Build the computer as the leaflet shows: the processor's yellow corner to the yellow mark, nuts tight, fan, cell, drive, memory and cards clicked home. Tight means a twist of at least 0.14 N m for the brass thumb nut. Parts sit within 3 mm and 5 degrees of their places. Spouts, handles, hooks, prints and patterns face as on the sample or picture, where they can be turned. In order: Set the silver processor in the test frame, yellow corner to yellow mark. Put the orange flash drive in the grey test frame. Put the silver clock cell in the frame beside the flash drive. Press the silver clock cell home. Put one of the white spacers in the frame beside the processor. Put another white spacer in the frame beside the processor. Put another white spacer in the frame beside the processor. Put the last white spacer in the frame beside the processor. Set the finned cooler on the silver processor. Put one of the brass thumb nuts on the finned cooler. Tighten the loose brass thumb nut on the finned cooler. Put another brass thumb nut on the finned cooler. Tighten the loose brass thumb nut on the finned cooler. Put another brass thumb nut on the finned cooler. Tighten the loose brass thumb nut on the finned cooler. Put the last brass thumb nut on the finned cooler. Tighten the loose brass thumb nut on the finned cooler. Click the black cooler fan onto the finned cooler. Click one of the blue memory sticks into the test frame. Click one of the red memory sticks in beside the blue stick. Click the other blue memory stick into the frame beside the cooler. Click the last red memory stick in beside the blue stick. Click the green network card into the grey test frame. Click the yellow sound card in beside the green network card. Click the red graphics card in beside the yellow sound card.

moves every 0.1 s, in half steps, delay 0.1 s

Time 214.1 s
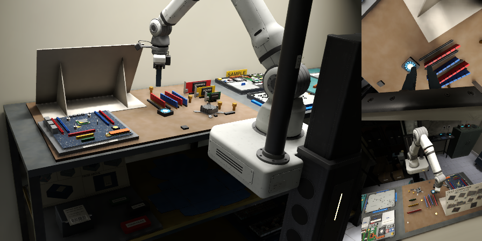C523 R487617614500600499496500600022e539500562

R565514611
R565512614
R565514614
R563514612
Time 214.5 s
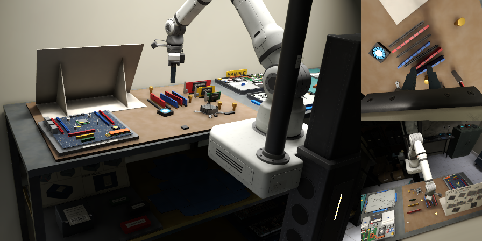C523 R501620639500600500496500600022e545506575

R562514611501502499500
R563512612
R563514612
R565514611
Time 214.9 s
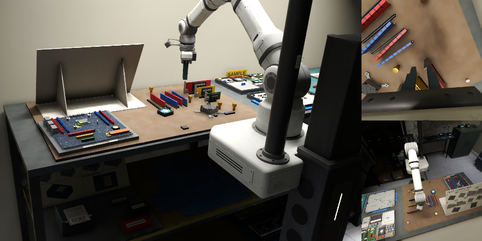C523 R515623663500600500497500600022e550516589

R565514611
R562512611501502501500
R562512608
R553516594
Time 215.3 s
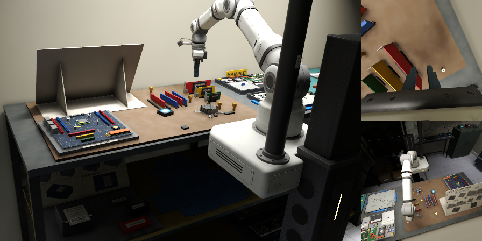C523 R529626687500600500498500600022e557531602

R540522573501500499500
R525528546
R513536524
R504534510
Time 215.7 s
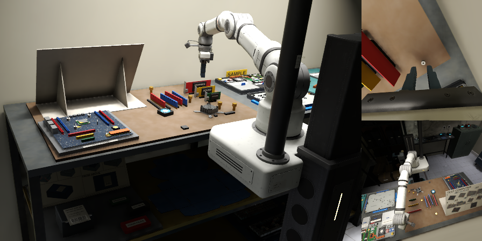C523 R537632700500600500498500600022e561552612

R500524503
R499512501
hold
hold
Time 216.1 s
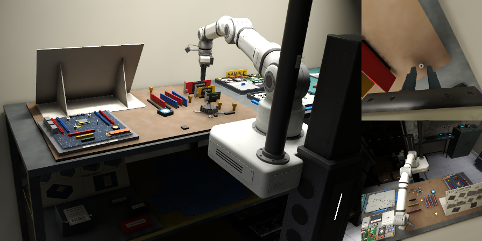C523 R537636701500600500498500600022e561557613

hold
R500506497
R500516497
R501526499
R501532499
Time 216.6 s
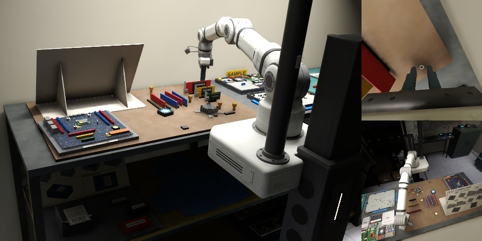C523 R537639701500600500498500600022e561557613

R501526499
R500514500
R500506500
R500504500
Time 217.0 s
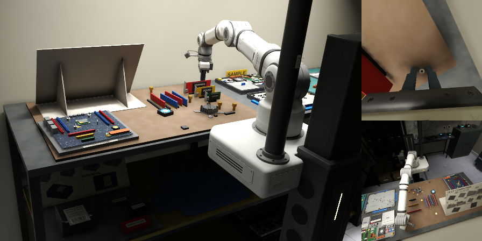C523 R537643701500600500498500600022e561560614

hold
R501500499500502500486
hold
hold
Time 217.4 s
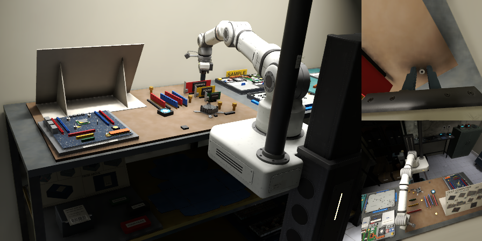C523 R538644701500600500499500600022e561560614

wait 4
R500500500500500500497
hold
hold
R500486500
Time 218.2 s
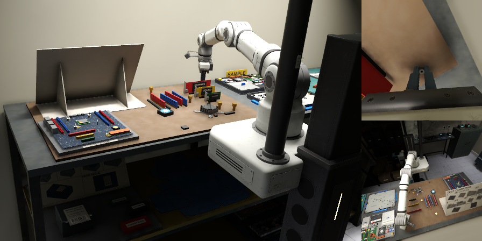C523 R538644701500600500499500600010e561560614

R500468500
R499442496
R496426490
R487430473
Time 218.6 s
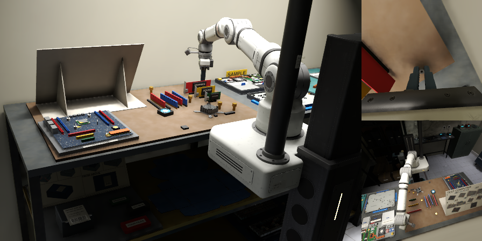C523 R537637700500600500499500600010e561556613

R475448451
R462468424
R452482403
R444488389
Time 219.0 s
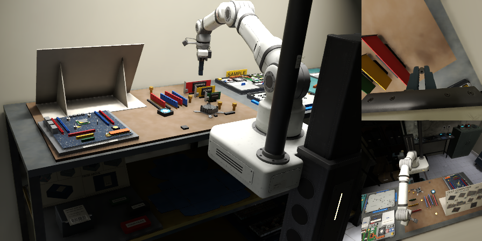C523 R532626691500600500499500600010e559537606

R442490385
R442490385499498501500
R442490385
R441490383
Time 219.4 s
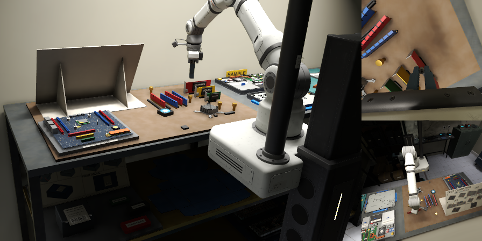C523 R520624667500600501498499600010e553518592

R439490385
R437492388
R432494392
R427498395
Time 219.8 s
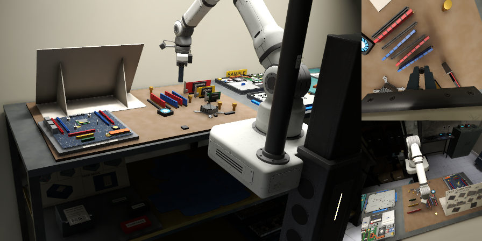C523 R506622642500600501498499600010e548507579

R424502398
R421504400
R418504400500498500500
R418506400
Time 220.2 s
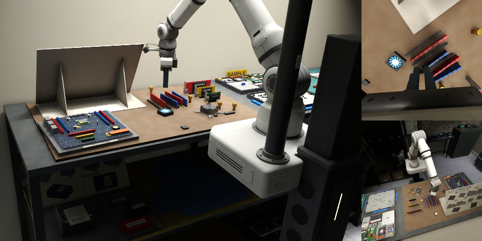C523 R490622620500600500498500600010e540503567

R418506400
R418506400499498501500
R418504400
R418504400
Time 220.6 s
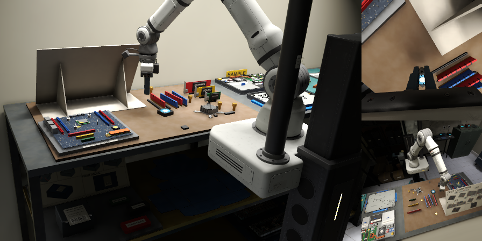C523 R472623598500600501497499600010e531504557

R418504400
R420506399497498500500
R420506399
R420504402500498500500
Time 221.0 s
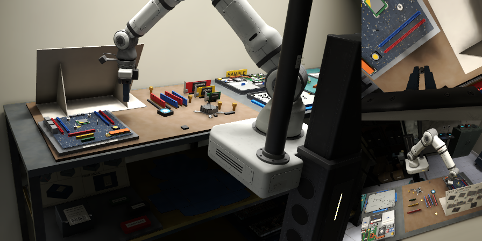C523 R454624577501600500496500600010e521507547

R423504407
R437508421
R451512441
R471518466
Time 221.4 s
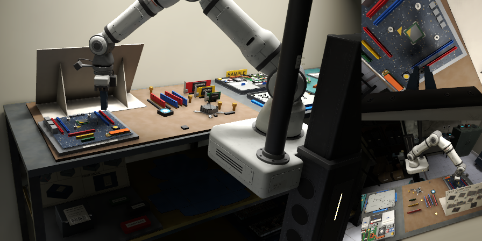C523 R438626557501600501495499600010e512513538

R486524483
R496522496
R500516500
hold
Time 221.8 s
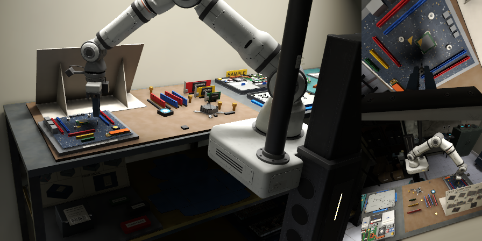C523 R433630552501600500495500600010e508517536

hold
hold
hold
R500504500
R500506500499498501500
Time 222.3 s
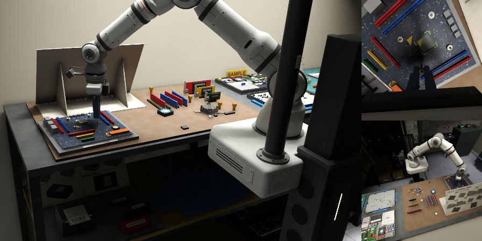C523 R434631552501600500495500600010e508518536

R500510500
R500512500
R501516499
R501516499
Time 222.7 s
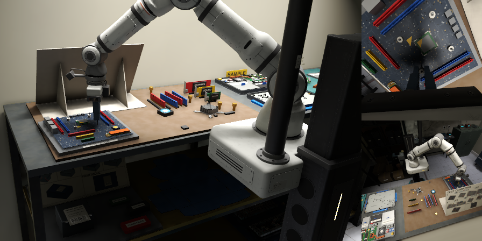C523 R434633552500600500494500600010e507519536

R500516500
R500516500
R500514500
R500510500
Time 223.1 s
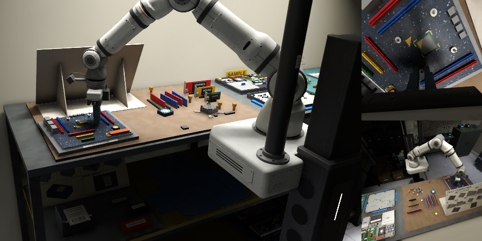C523 R434637552500600500494500600010e506520536

R500504500
R500502500
R500502500
hold
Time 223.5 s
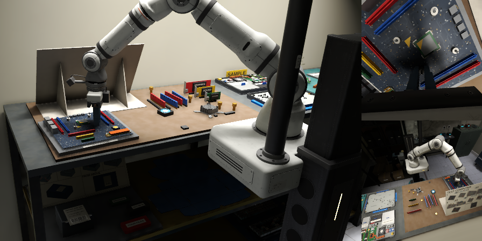C523 R434638552500600500494500600010e505521537

hold
R500502500500500500509
hold
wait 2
R500492500
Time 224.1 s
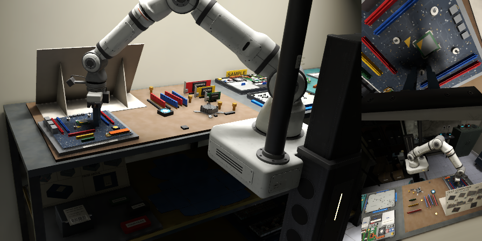C523 R434638552500600500494500600019e505521537

R500478500
R507468504
R518466510500504500500
R538474521500508500540
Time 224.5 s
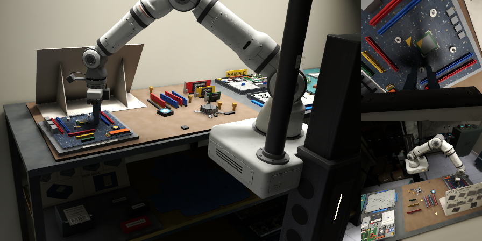C523 R434635552500600500494500600019e507519536

R563484533500514500540
R585494547500518500540
R601496557500522500539
R610496563499524499500
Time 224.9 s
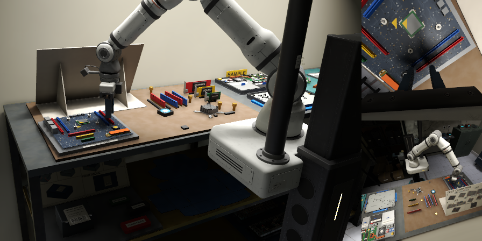C523 R447631559500600500504500600038e515510540

R612496562500526497500
R612496562501524499500
R612496562501524499500
R612496562500524500500
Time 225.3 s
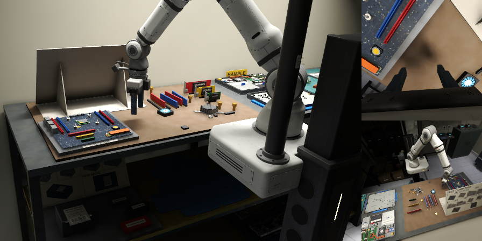C523 R471630573500600499522501598068e527501546

R611496561500524500500
R611496561501524499500
R611496564501524499500
R611496564501524499500
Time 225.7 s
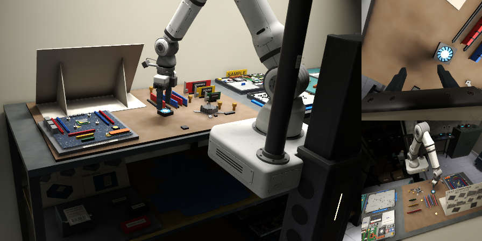C523 R495629586499600499539501592068e540495553

R612496562501526499500
R612494562501524499500
R610494563500524500500
R600498558500522500500
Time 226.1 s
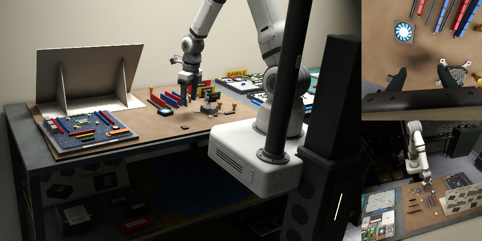C523 R519628599499600500556500583068e553492559

R584500549500518497500
R558508535500514497500
R533518521501508499500
R514524511
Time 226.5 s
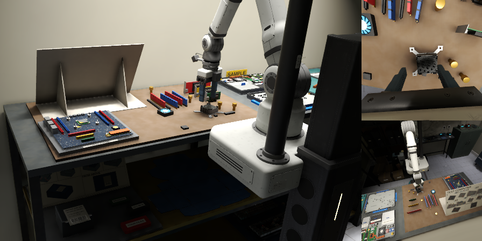C523 R538628609499600499567501574068e562491564

R504522504
R500514503
hold
hold
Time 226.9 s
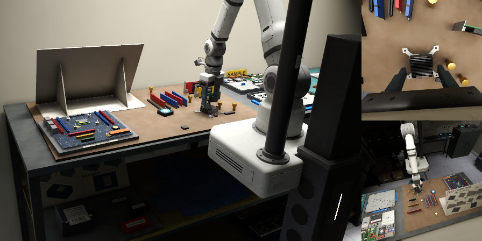C523 R539633611500600500568500574068e561494568

hold
R501504499500502500500
R500510497
R500516497
R500520500
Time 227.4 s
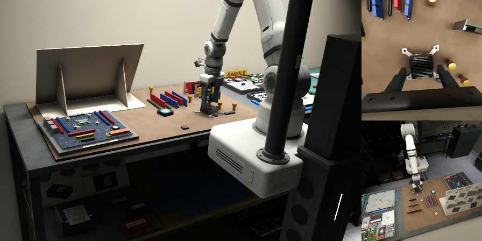C523 R540634610500600500568500573068e561494569

R501524499
R500526500
R500520500
R500510500
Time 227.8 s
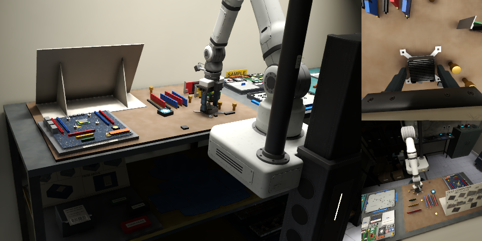C523 R540639610500600500568500573068e559497572

R500504500
R500502500
hold
R500500500500500500476
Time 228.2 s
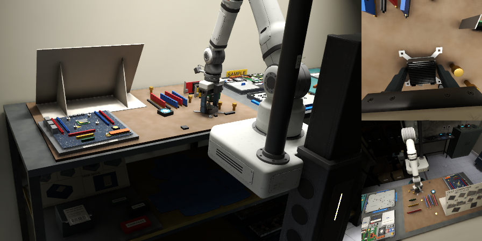C523 R539641610500600500568500573068e559498573

hold
hold
hold
hold
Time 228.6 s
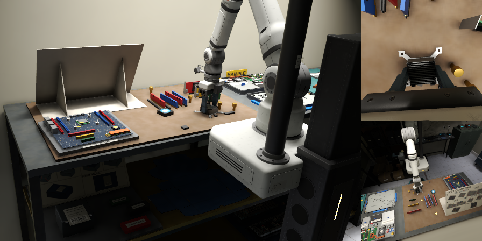C523 R539641610500600500568500573056e559498573

hold
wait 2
R500486500
R499472499
R490464493500496500500
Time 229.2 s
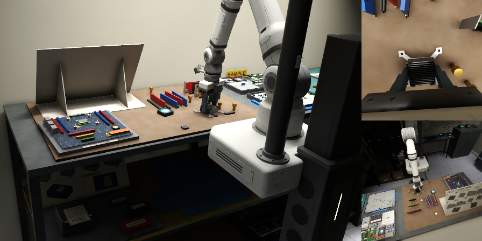C523 R539640610500600500568500573055e559498573

R474466486500492500500
R447474476500484500500
R423486464500476500500
R402490454500468500500
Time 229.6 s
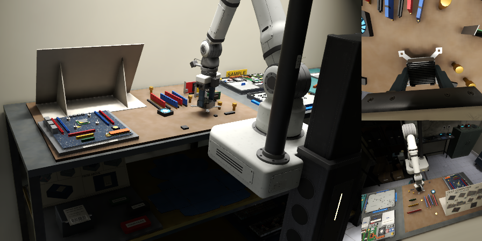C523 R534633607500600500563500577055e558494567

R392490447500464500500
R385488446499464501500
R383488445499464501500
R385490446499462501500
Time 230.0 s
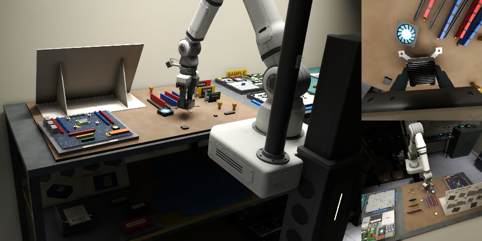C523 R511631597500600500542500591055e547495559

R385490446500462500500
R383488445500462500500
R383488445499462501500
R383490445499464501500
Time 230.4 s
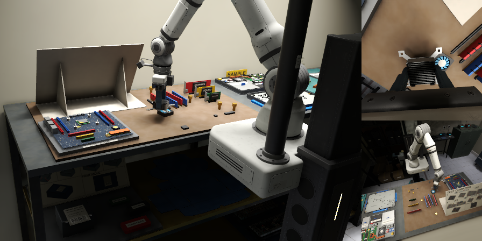C523 R486629585501600500515500599055e535498552

R385490446499464501500
R383490447499462501500
R383488447500462500500
R383488445501462501500
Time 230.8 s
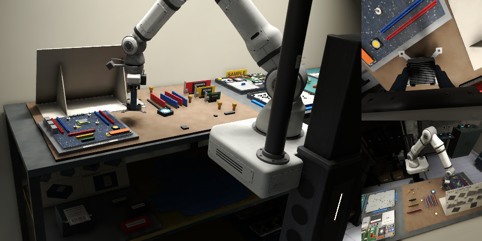C523 R461627574501600500488501599055e523505546

R383488445500464503500
R386488447499464501500
R393490452499466501500
R412496458499472501500
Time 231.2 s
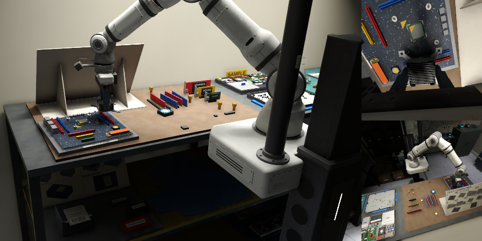C523 R436625562501600500461500592055e511515541

R433502468501478501500
R459512482501486501500
R480522492
R496520499
